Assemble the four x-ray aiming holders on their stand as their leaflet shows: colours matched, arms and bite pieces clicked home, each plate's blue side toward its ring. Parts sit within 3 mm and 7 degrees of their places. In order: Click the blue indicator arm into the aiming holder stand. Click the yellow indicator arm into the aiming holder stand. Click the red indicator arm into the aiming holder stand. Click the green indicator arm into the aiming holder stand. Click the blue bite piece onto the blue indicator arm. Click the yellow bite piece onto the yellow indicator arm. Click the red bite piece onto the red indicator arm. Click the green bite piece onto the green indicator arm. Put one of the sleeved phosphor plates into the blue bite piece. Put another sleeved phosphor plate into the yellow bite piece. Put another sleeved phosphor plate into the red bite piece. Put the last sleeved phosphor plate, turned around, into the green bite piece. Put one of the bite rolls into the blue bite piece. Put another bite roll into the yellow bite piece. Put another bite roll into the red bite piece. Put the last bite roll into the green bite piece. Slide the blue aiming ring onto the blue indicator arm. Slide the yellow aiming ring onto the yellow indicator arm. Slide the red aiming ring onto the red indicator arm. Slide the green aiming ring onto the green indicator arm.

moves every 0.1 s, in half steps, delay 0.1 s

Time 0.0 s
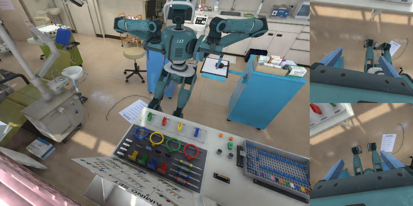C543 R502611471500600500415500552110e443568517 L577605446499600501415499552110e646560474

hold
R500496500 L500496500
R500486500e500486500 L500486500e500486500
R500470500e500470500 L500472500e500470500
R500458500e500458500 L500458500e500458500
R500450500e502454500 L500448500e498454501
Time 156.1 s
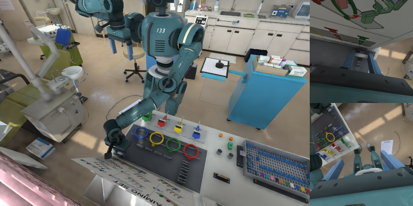C543 R461579424500600500422500562110e408535478 L457675344499600501408499540037e516600386

hold
L500500500
hold
hold
L500486500
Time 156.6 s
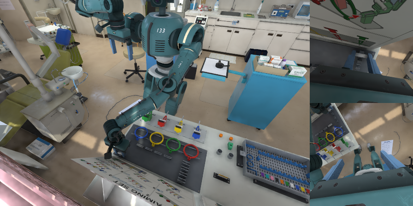C543 R461579424500600500422500562110e408535478 L456675344499600500408499540034e516600386

L501470502
L507448512e545478468
L516432525
L528426544
L538426563
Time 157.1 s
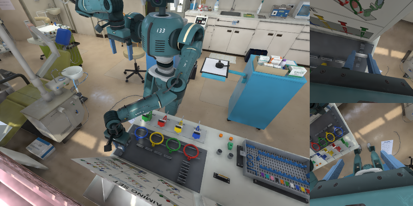C543 R461579424500600500422500562110e408535478 L459663348499600500408500540034e525596380

L545432575
L549440583e573478479
L552450589
L553460592
L557472595
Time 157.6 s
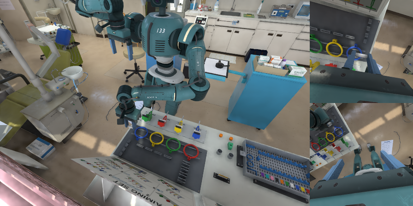C543 R461579424500600500422500562110e408535478 L472647368499600499408500540034e546591373

L557482595
L553498592
L549516583
L541534568
L530548551
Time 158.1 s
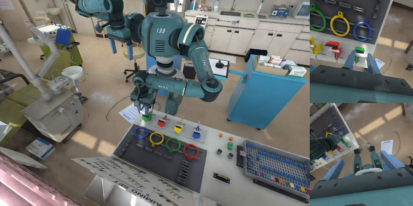C543 R461579425500600500422500562110e408535478 L486646391500600500408500540034e559592373

L518550534e509516506
L510544517
L504532507
L501520504
L500510502
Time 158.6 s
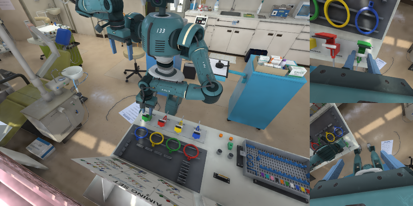C543 R461579424500600500422500562110e408535478 L490657398500600500408500540034e562597375

L500506500
hold
hold
L500500500
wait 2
L500508500
L500514500500500498500
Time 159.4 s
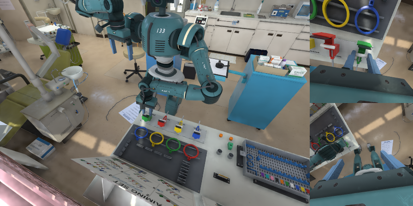C543 R461579424500600500422500562110e408535478 L490658398500600500408500540034e562598375

L500516500
L500514500500500500512
L500510500
hold
hold
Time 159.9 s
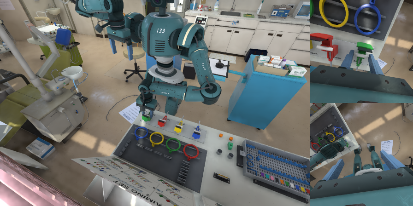C543 R461579424500600500422500562110e408535478 L490662398501600500408500540046e561599375

hold
hold
L500488500
L500474500
L499456498
L496442493500500500540
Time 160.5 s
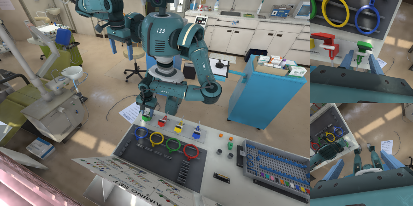C543 R461579424500600500422500562110e408535478 L490658398501600500408500540046e561598375

L492436482500500500540
L488440472500500500538
L485452461
L480466456
L483480461
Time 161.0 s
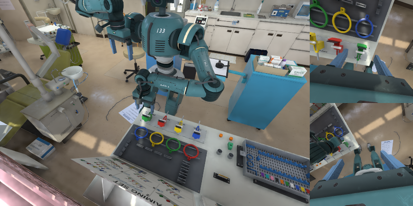C543 R461579425500600500422500562110e408535478 L487643391501600500408500540082e560592373

L488492472
hold
L497500495
L500500500
L500500500
hold
B499502500
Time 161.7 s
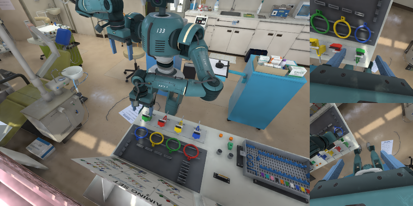C543 R461579424500600500422500562110e408535478 L485641386501600500408500540088e559590372

B498507499
B497512498
B495516497
B494520496
B493525495
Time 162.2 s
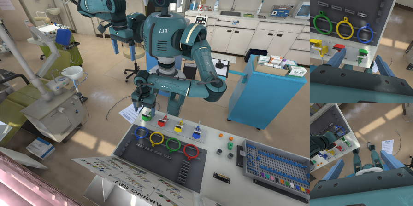C543 R465579423500600500422500563110e412535477 L489641384501600500409500541088e562590370

B493528494
B492531494
B491533494
B490535494
B490537493
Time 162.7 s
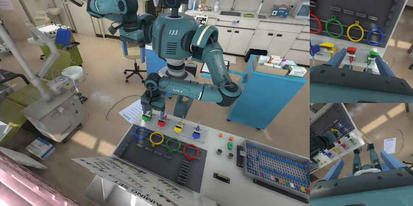C543 R478579418500600500424500564110e427535472 L501641379501600500410500543088e574590363

B490538493
B490538493
B490537493
B490536493
B490535493
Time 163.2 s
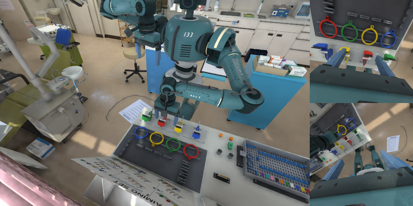C543 R495579410500600500425500566110e445535466 L517641371501600500411500545088e590590353

B491533494
B492529495
B493526495
B494522495
B495518496
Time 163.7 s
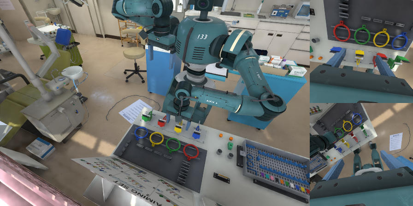C543 R509579404500600500427500568110e461535461 L531641364501600500412500547088e603590345

B496514498
B497509499
B499505499
hold
hold
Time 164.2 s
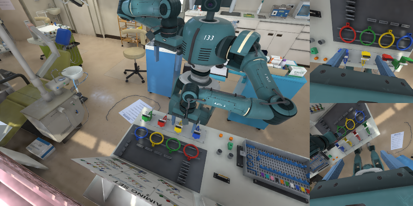C543 R515579401500600500427500569110e467535459 L536641361500600500412500548088e608590341

hold
hold
hold
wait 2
R504500501500500498500
R514502501500500492500
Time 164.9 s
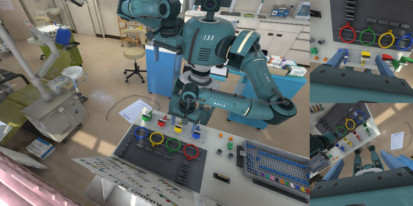C543 R515579401500600500427500569110e467535459 L536641361501600500412500548088e608590341

R526506502501500482500
R536506503499500473500e488514505
R548504504501500465500e486516507
R560498507500500459500e484522506
R568490507500502451500e482530506
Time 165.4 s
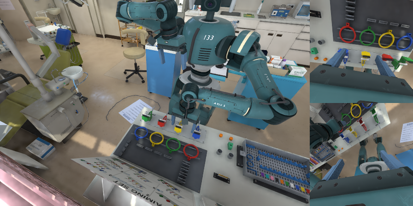C543 R524580402523597500429517569110e465539459 L536641361501600500412500548088e608590341

R575480507501506440500e477538511
R577466507502510435500e476540513
R573448504506514429500e475542516
R568430501507518423500e475548516
R555416493510524420500e474554520
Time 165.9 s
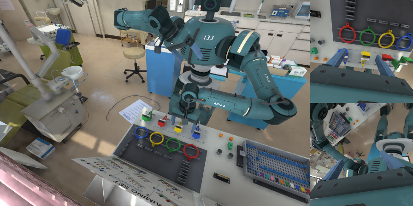C543 R544571403572569496456550574110e459548462 L536641361501600500412500548088e608590341

R535404484515530417500e475554525
R511396474519534416500e477558527
R485394463524538415500e478560530
R457404450530542415500e479564534
R429420439538548417500e482562537
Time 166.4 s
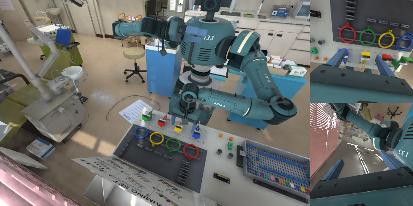C543 R548545397597504474521546586110e453562469 L536641361501600500412500548088e608590341

R404444432545550421500e486564540
R385474432550550424500e490562541
R375510433555550427500e490556547
R371546440560548435500
R376578452565544440500
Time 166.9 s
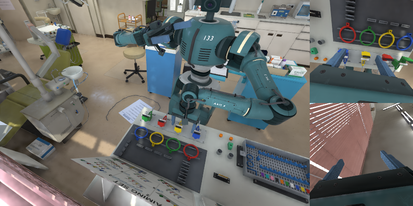C543 R519537380561468427569475568110e449577480 L536642361501600500412500548088e608591341

R389606468568540445500e500546548
R403628486572536452500e503542546
R422642507572532458500e505538547
R442650527572526460500e505530547
R460648544571522464500e505524545
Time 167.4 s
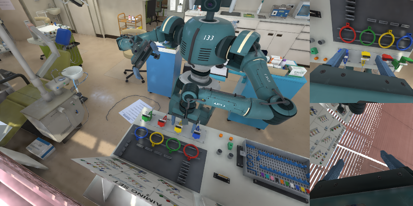C543 R493569376523505403557418509110e449589493 L536641361501600500412500548088e608590341

R477642558569516470500e506522541
R491630570566512475500e507518537
R501616577561508478500e508514535
R511598579556504481500e507510531
R515582578550500484500e508510527
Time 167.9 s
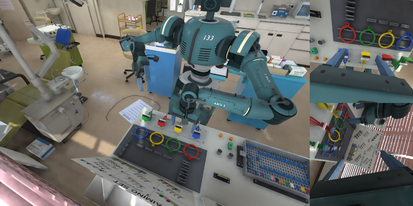C543 R489604393519555419532418452110e451594504 L536641361501600500412500548088e608590341

R515566572543498486500e507510522
R515552564535498490500e504502517
R513538553529498493500e503502513
R511528540522498493500
R508518527516498496500
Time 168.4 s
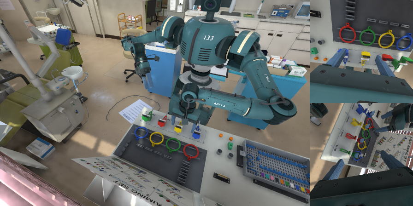C543 R494619411527577442525436427110e453596511 L536641361501600500412500548088e608591341

R503508513
hold
hold
R500500498500500500460 L487498503
R500500498500500500460 L471498507
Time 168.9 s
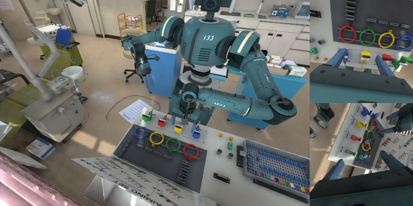C543 R494621413529579446524439424110e453596511 L535641361501600500412500548088e608591341

R500500500500500500460 L453504513498498501500
R500500500500500500460 L436516517496496501500
R500500500500500500460 L420530521493496502500
R498500500500500500460 L409540525493496502500
R500500500500500500460 L404546527493496504500
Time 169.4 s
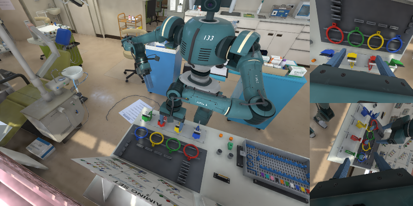C543 R494621413529579446524439424066e453596511 L519646365500600497411501546088e594593343

R500500500500500500462 L403550525493496504500
L405552525493496504500e415516544
L407554526493496504500e419514550
L414552522492496506500e423514553
L423550520495496505500
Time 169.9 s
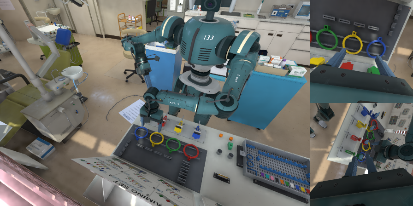C543 R494621413528579446525440424024e453596511 L494659373497600491409501542088e570599355

L443540514495498503500
L460530511
L476520504
L487512503499500504500
L493508502
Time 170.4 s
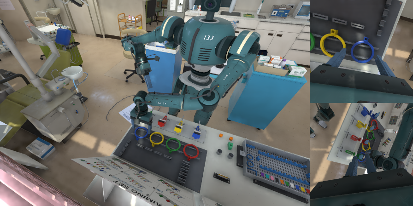C543 R494621413529579446524439424024e453596511 L482668376496599488408501540088e557601366

hold
L498502500
hold
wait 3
L500508500
L500518500
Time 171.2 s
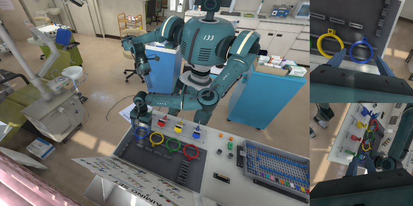C543 R494621413529579446524439424024e453596511 L481668376495599488408500540088e557602367

L500526500
L500528500
L500526500
L500520502
L500510500
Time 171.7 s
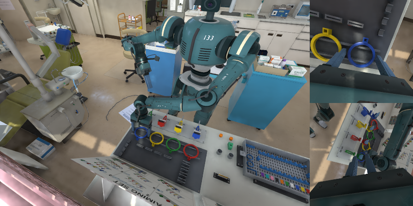C543 R494621413529579446524440424024e453596511 L481675376495599488408500540088e557605369

hold
hold
L500500500500500500460
L500500500500500500460
L500500500500500500460
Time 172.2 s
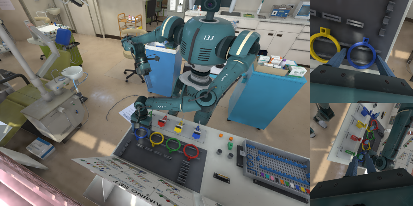C543 R494621413529579446524439424024e453596511 L481676376495599488408500540083e557605370

L500500500500500500490
L500500500500500500490
L500500500500500500490
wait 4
L500486500
L502468500504498501500
L504444499514496503500
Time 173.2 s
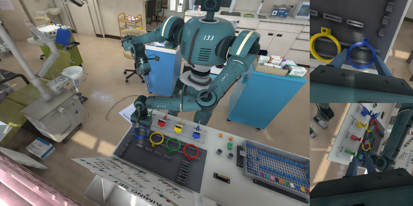C543 R494621413529579446524439424024e453596511 L481674376494599488408500540079e557605369

R502500499 L508426500523494508500e529476458
R509498490 L519408499535490509500
R518498476 L533398500545486511500
R532496456 L553404501551486511500
R542494440 L570420501555486512500
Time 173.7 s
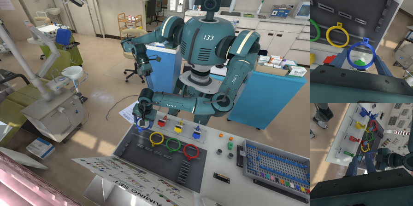C543 R497621409529579446525440424024e453597507 L487651376486598516406482529079e567600358

R548492432 L587438499555486510500
R551492428 L599450500556486508500e619522468
R553492429 L598464502550490504500
R550492432 L590474502543492503500
R541494444 L570478501531494502500
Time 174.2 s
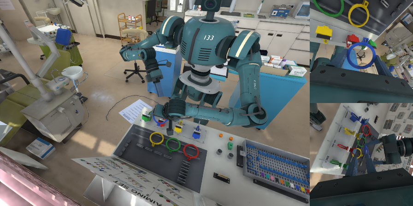C543 R510619391529579446525440424024e455602482 L511637376476579556406467506079e596605348

R531496458 L547476502520496501500
R519496472 L527480501512498501500
R510498484 L514486501508500500500
R506498491 L506492501
R503500495 L504496501502500499500
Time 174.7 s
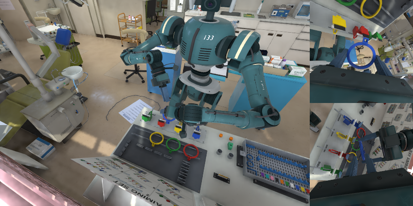C543 R517618382529579446525440424024e459602468 L520632376474570566406466499079e608606347

hold
R500500500 L500500498
hold
hold
hold
R506508493499500498500
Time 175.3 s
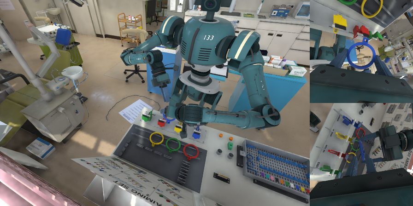C543 R517618382529579446524440424024e459602468 L520631376474570566406467498079e608606347

R512520485
R517536475500500498500
R520546468500500498500
R521552464
R521552464
